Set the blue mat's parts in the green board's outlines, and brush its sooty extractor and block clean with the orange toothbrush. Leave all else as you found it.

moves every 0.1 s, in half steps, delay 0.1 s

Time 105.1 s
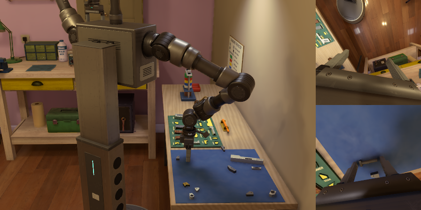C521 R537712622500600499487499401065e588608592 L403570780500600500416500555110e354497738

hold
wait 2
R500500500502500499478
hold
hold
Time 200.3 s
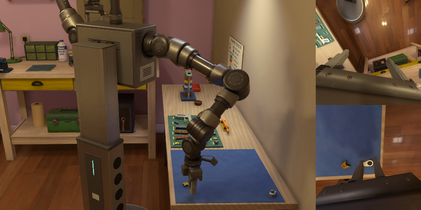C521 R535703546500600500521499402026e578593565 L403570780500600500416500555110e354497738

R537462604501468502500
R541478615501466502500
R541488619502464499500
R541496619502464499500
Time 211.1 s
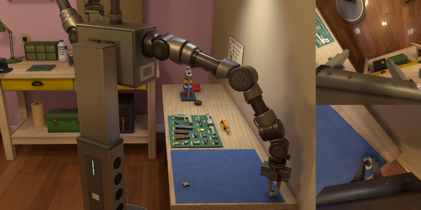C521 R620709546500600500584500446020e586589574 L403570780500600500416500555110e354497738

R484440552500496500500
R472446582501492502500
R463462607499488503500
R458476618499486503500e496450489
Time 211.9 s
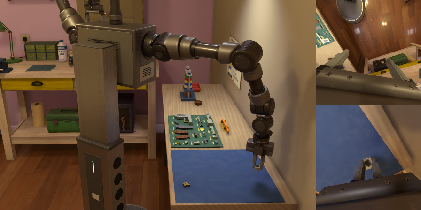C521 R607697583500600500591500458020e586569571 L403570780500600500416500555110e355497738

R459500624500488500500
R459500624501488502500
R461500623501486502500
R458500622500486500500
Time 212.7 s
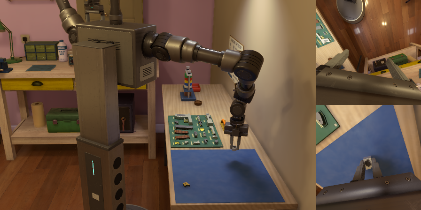C521 R592697626500600500596500473020e592585584 L403570780500600500416500555110e354497738

R458500622500488500500e522560582
R459500624500488500500e521558595
R460500621500488500500
R459500624500486500500
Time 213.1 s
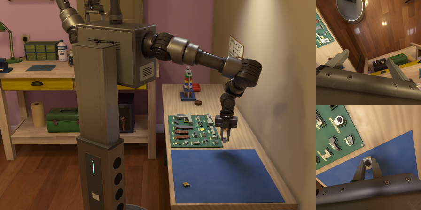C521 R584697649500600500598500480020e596596601 L403570780500600500416500555110e354497738

R457500620500486500500
R458498622500486500500
R460500621500488500500
R458502622500488500500e493518630
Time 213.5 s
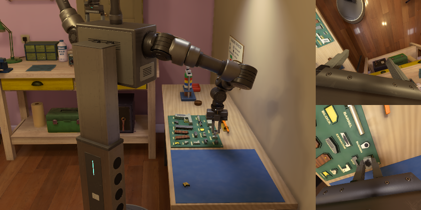C521 R577697672500600500599500490020e595605622 L403570780500600500416500555110e354497738

R459506619500488500500e488508632
R460512617500488500500e483498631
R464522605500488500500e474508614
R472532586500490500500
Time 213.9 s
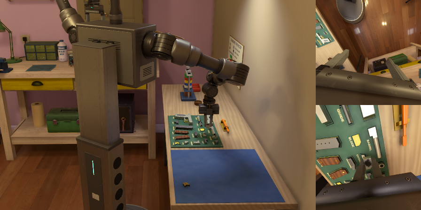C521 R569699694500600500600500497020e592607647 L403570780500600500416500555110e354497738

R481540559
R490540530502498499500
R496532510
R500518500
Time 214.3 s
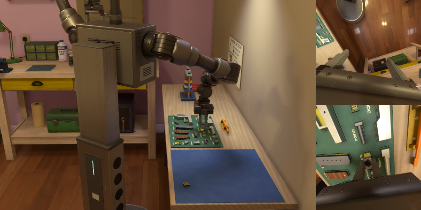C521 R565706705500600500600500501020e587611655 L403570780500600500416500555110e354497738

hold
hold
hold
R498502501
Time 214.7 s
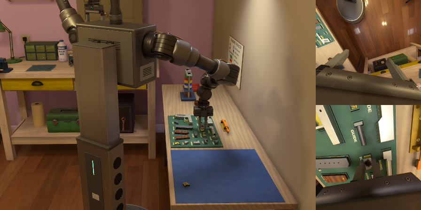C521 R565708705500600500600500501020e587611655 L403570780500600500416500555110e354497738

R498506501
R498510501
R500510500
R500508500
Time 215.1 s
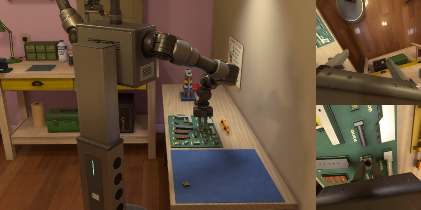C521 R565710705500600500600500501020e586612655 L403570780500600500416500555110e354497738

R500504500
R500502500
hold
hold
R500502500500500500516
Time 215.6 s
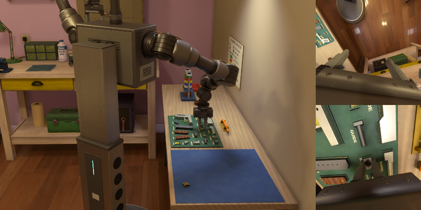C521 R565710705500600500600500501020e586613655 L403570780500600500416500555110e354497738

hold
hold
hold
hold
hold
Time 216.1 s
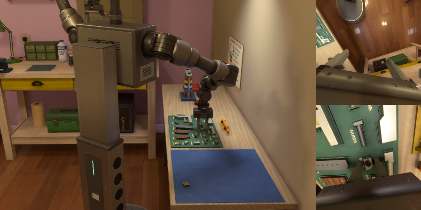C521 R565710705500600500600500501036e586613655 L403570780500600500416500555110e354497738

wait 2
R500494500
R500484500
R501468491500502500500
R501452476500504500500
R501448448498512501500
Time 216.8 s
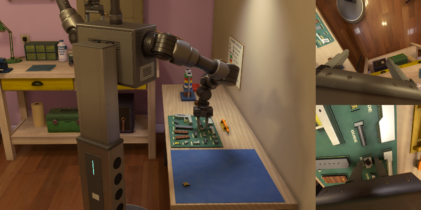C521 R565705703500600500600500500036e588610653 L403570780500600500416500555110e354497738

R498452419500518500500
R497466396500524500500
R496478381500528500500
R492490376499530503500
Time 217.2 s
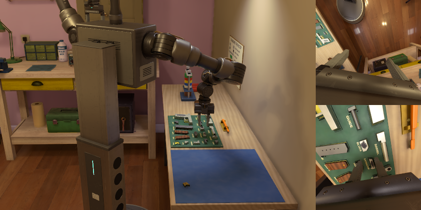C521 R565698689501600500599500488036e594606638 L403570780500600500416500555110e354497738

R491496379498530501500
R488500378498528501500
R486500379500528500500
R482500378500530500500
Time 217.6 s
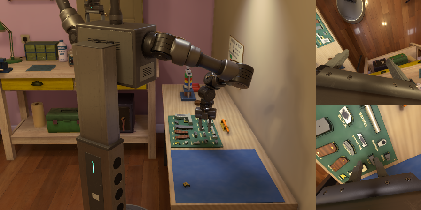C521 R563697663500600500594500467036e596603617 L403570780500600500416500555110e354497738

R480500379500530500500
R476500380500530500500
R475500383500528500500
R473500382500528500500
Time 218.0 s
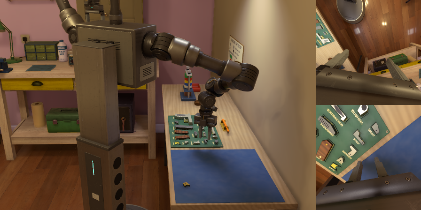C521 R560697643500600500587500451036e594598598 L403570780500600500416500555110e354497738

R471500383501530502500
R466500382501530502500
R464500383501530502500
R462500384500528500500
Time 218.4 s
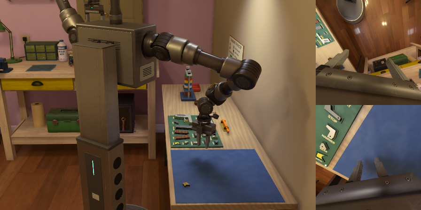C521 R554697620500600500576500435036e590588581 L403570780500600500416500555110e354497738

R459500385500530500500
R457498390500530500500
R457498390500530500500
R456500388502530499500
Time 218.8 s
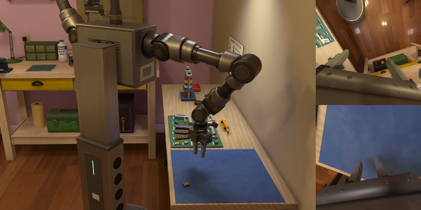C521 R546697599500600499562500422036e586580573 L403570780500600500416500555110e354497738

R452502390502530499500
R451506393502528499500
R451510399502528499500e481552490
R454520411499524498500
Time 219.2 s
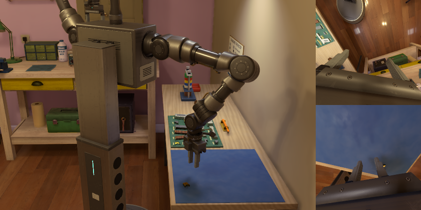C521 R537698578499600500547500412036e584585570 L403570780500600500416500555110e354497738

R462528427499520498500
R472534451500514500500
R484534472500508500500e482536492
R494528490500504500500e487522494
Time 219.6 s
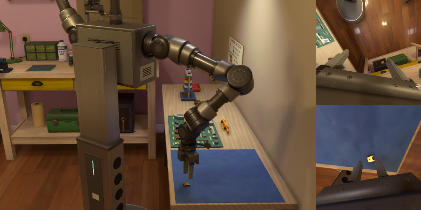C521 R531703564500600500536500407036e580595569 L403570780500600500416500555110e354497738

R499516496
R500508500
hold
hold
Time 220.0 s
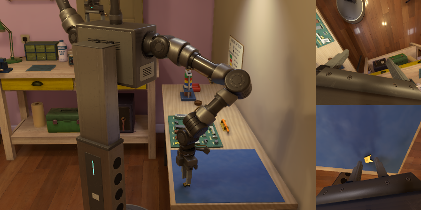C521 R530706564500600500535500406036e579597568 L403570780500600500416500555110e354497738

hold
R501506502
R501514502
R501522502
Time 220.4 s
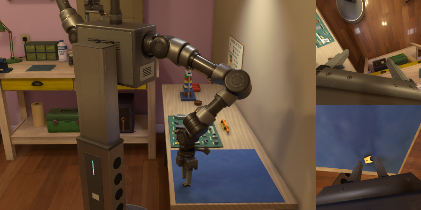C521 R530708564500600500535500406036e579598568 L403570780500600500416500555110e354497738

R501524502
R501520502
R500512500
R500506500
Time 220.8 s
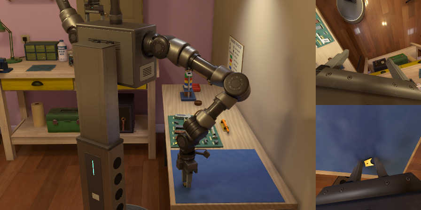C521 R530711564500600500535500406036e578600569 L403570780500600500416500555110e354497738

hold
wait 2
R500498500500500500478
hold
hold
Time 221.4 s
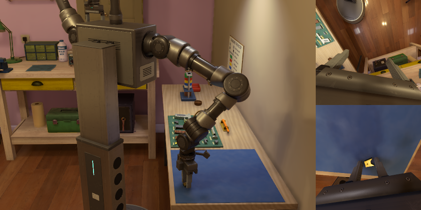C521 R530711564500600500535500406035e578600569 L403570780500600500416500555110e354497738

hold
hold
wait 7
R500496500
R500488500
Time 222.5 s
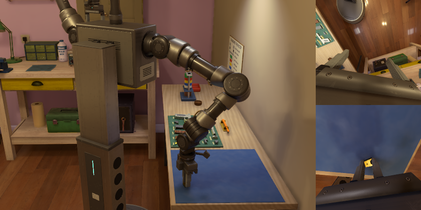C521 R530711564500600500535500406021e578600569 L403570780500600500416500555110e354497738

R503476501
R513460512500502500500
R529448529500504500500
R549448554500506500500
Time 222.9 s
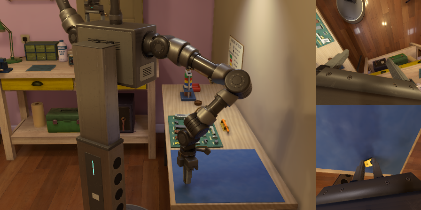C521 R533705566500600500534500406021e581593569 L403570780500600500416500555110e354497738

R564456574500508500500
R572470590502508499500
R573478598500510500500
R565488605500510500500
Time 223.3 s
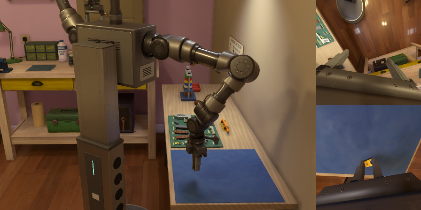C521 R545698582500600500529500404021e585579571 L403570780500600500416500555110e354497738

R558494608500510500500
R544498612501510502500
R535500615500512500500
R519500619498512501500
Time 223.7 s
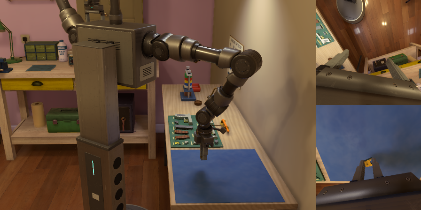C521 R555697606500600501520500402021e587578574 L403570780500600500416500555110e354497738

R505500621498512501500
R487500619498512501500
R474500618500512500500e522594593
R457502614500512500500
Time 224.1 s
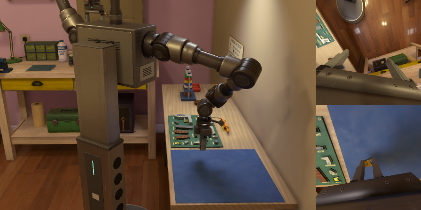C521 R553697626499600500514501401021e591594586 L403570780500600500416500555110e354497738

R447502609497510499500
R434504604497510499500
R428508600499510498500e495586683
R421514589500510500500e487558695
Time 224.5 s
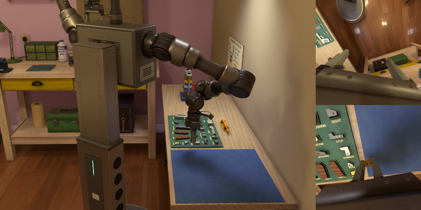C521 R541698646500600500507500400021e592612614 L403570780500600500416500555110e354497737

R423520582498510501500e477534698
R431528566498508501500e470522669
R444534548498506501500e465520619
R465538527500504500500
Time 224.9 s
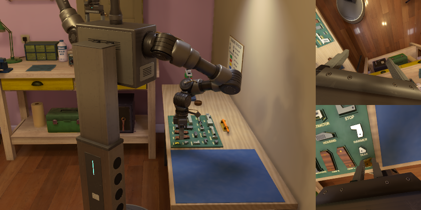C521 R528703660500600500502500400021e586618646 L403570780500600500416500555110e355498737

R481534512
R494524502
hold
R500502500
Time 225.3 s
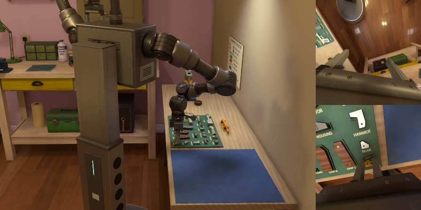C521 R526708661500600500501500400021e584621647 L403570780500600500416500555110e354497738

hold
hold
hold
hold
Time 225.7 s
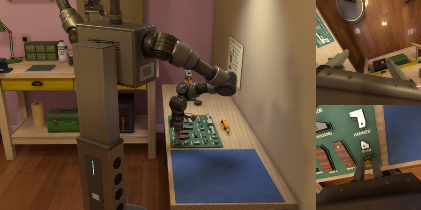C521 R526708661500600500501500400021e584621647 L403570780500600500416500555110e354497738

R502504499
R502508499500502500500
R500510500
R500510500
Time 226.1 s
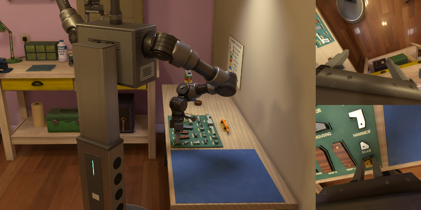C521 R526709661500600500500500400021e584622646 L403570780500600500416500555110e354497738

R500508500
hold
R500504500
hold
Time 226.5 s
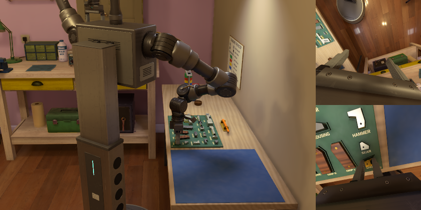C521 R526710661500600500500500400021e584622645 L403570780500600500416500555110e354497738

hold
R500500500
hold
hold
hold
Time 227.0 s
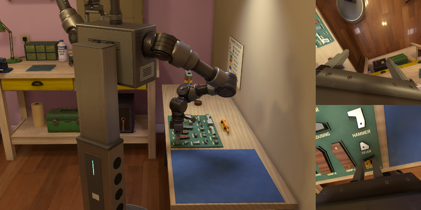C521 R526710661500600500500500400021e584622646 L403570780500600500416500555110e354498738

R500500500500500500510
R500500500500500500508
hold
hold
hold
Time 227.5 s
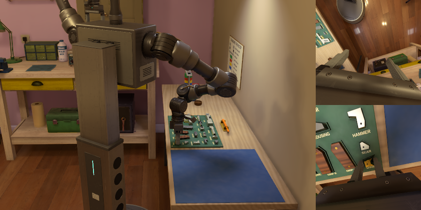C521 R526710661500600500500500400029e584622646 L403570780500600500416500555110e354497737

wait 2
R500492500
R502480499500502500500
R513462506500508500500
R531450513500518500500e527444524
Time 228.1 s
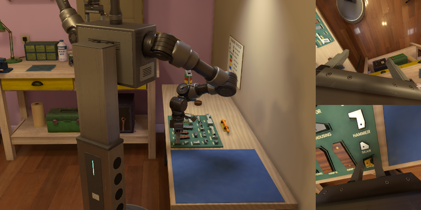C521 R527706661500600500498500400029e585620647 L403570780500600500416500555110e354497738

R560450526500536500500e541424505
R586458537500552500500
R606472544498562501500
R614484548500566500500
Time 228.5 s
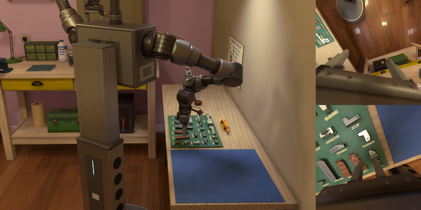C521 R543698669500600500465500407029e593606644 L403570780500600500416500555110e355498737

R616492549500568500500
R614496549500570500500
R617498550500570500500
R616500549500568500500
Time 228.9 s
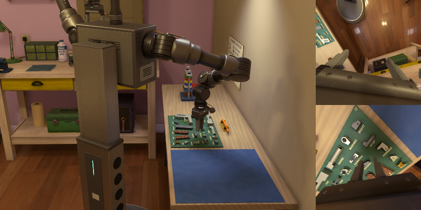C521 R562697677500600500431500428029e597599636 L403570780500600500416500555110e355498737

R616500549500568500500
R614502549499568498500
R612504548499568498500
R606508546499564498500
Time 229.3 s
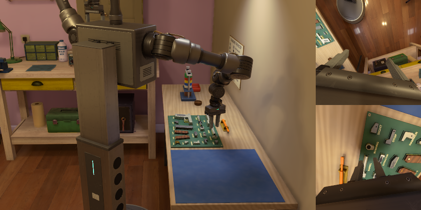C521 R584698687499600499406499465029e597597637 L403570780500600500416500555110e354498737

R595512540502556499500
R576518534502546499500
R551524521501530497500
R529526512499518498500
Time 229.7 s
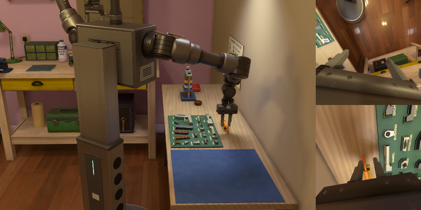C521 R599701694499600500400499496029e596599642 L403570780500600500416500555110e355498737

R513520506
R505512502
R500504500
hold
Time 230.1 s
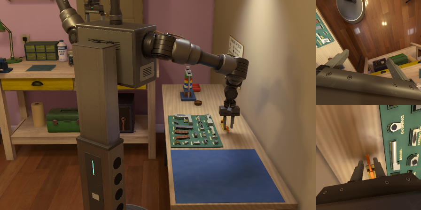C521 R601704694500600500400500499029e595601644 L403570780500600500416500555110e355498737

hold
hold
R500506500
R502512499
R502520499
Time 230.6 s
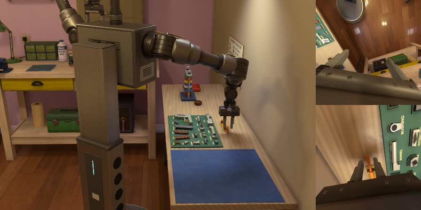C521 R601704694500600500400500499029e595602644 L403570780500600500416500555110e355498737

R503522501500502500500
R501518502
hold
hold
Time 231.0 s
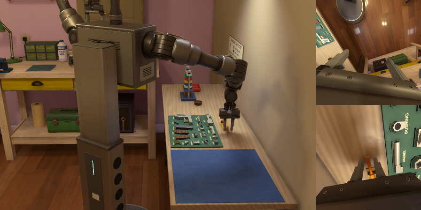C521 R601708694500600500400500500029e594604645 L403570780500600500416500555110e355498737

hold
R500500500500500500471
hold
hold
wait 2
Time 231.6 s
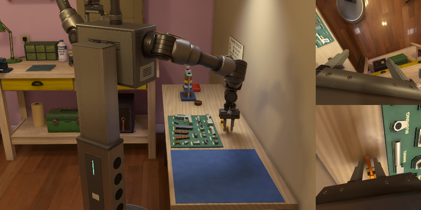C521 R601708694500600500400500500021e594604645 L403570780500600500416500555110e355498737

hold
hold
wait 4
R499490498
R497480499
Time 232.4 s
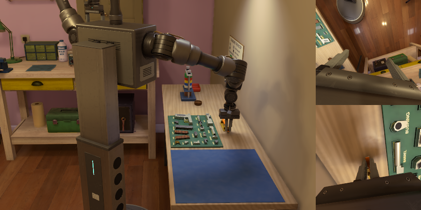C521 R601708694500600499400500500009e594604645 L403570780500600500416500555110e355498737

R490466497
R479458495e512472482
R455458490e513472473
R429466483
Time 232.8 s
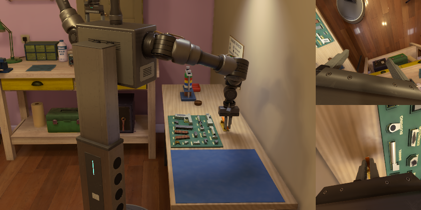C521 R599702694500600500400500500009e596599642 L403570780500600500416500555110e355497738

R408480479500498500500
R398490476
R396502477
R402510476
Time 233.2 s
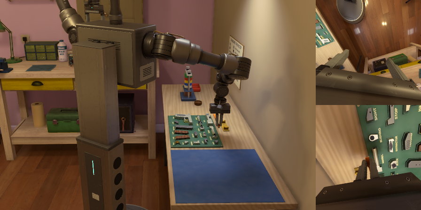C521 R582698690501600500400501499009e596600638 L403570780500600500416500555110e355497738

R418522483
R438530486
R465534492
R483530496
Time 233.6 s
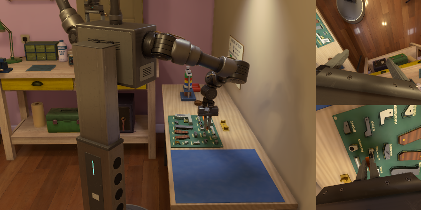C521 R567702686500600500400500499009e594606639 L403570780500600500416500555110e355497738

R496520500
R499510498
hold
R500500500
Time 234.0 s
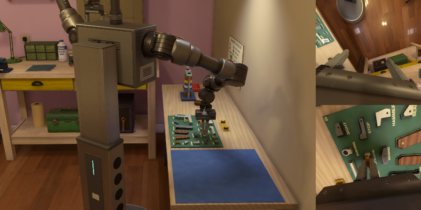C521 R566706686500600500400500499009e593607639 L403570780500600500416500555110e354497738

hold
hold
R501502497
R501504491
R501506497
